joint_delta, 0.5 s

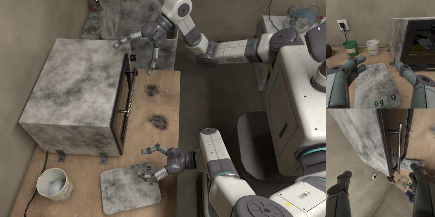R joints 56 24 -5 108 -127 100 30, 607 -165 353, 64 47 -62, -75 17 -64, 126, tips 0 -75 145, 12 74 147, -12 74 147. L joints 133 31 -136 136 -161 80 32, 551 158 179, 97 0 -26, -2 -100 -8, 65, tips 0 41 145, 12 -41 147, -12 -41 147. Torso joints 270. Camera 460 489 991, 4 -57 -82, -100 -6 0

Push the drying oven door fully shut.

done
